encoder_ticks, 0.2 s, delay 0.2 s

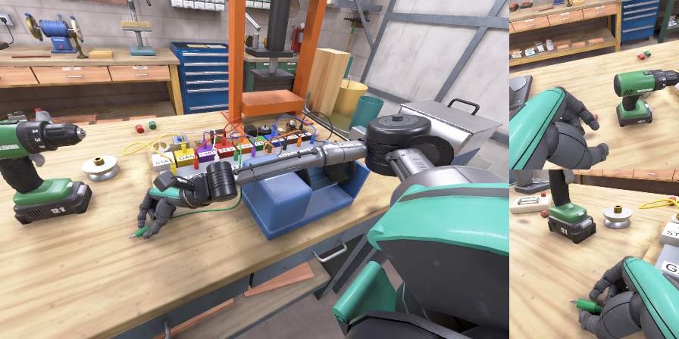R joints 91 64 -104 123 45 -28 92, 470 -64 13, -3 63 -78, 100 8 3, 9, tips 18 30 124, 15 65 125, 6 43 74, -10 40 66, -21 39 59. L joints 120 70 -88 94 110 -69 30, 535 264 286, -6 -48 -88, -99 10 1, 10, tips 15 -28 125, 15 -65 126, 7 -43 74, -10 -40 66, -22 -39 59. Torso joints 247. Base. Head -39 33. Camera 121 -57 412, 58 -53 -61, -63 -77 8
3078,2773,869,3451,2557,1733,3090,9,18,30,124,15,65,125,6,43,74,-10,40,66,-21,39,59,3414,2844,1049,3112,3296,1262,2389,10,15,-28,125,15,-65,126,7,-43,74,-10,-40,66,-22,-39,59,247,0,0,2048,1599,2419

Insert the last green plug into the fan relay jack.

3072,2771,869,3448,2547,1733,3096,0,16,40,122,17,54,123,6,43,71,-10,40,63,-20,39,56,3414,2842,1049,3110,3296,1261,2388,10,15,-29,125,15,-64,126,7,-43,74,-10,-40,66,-21,-39,59,246,0,0,2048,1600,2419
